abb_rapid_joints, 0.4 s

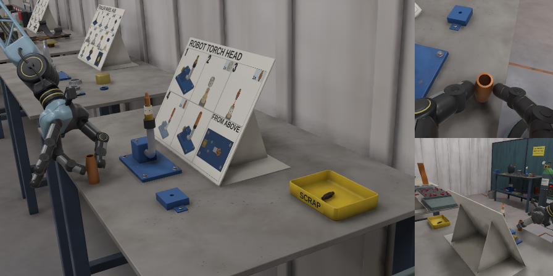R joints -63 67 -59 140 45 5 148, 486 -146 46, 14 -75 -64, -98 -17 -1, 24, tips 0 -25 176, 30 121 161, 0 23 178, -30 122 159. Torso joints 545. Camera 195 -1247 486, 45 82 -34, 87 -50 -5
MoveAbsJ [-62.8,67.2,-58.8,140.4,45.1,5.3,147.5], vmax, fine, tool0;
g_MoveTo 24.1;
Set_thumb [0.0,-24.8,176.3];
Set_index [30.3,120.6,160.6];
Set_middle [0.0,22.7,177.9];
Set_ring [-30.3,122.1,159.4];
Set_torso [544.6];

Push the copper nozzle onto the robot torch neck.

g_MoveTo 4.5;
Set_thumb [0.0,-5.7,168.4];
Set_index [30.3,121.1,160.1];
Set_middle [0.0,-4.2,166.5];
Set_ring [-30.3,121.1,160.4];
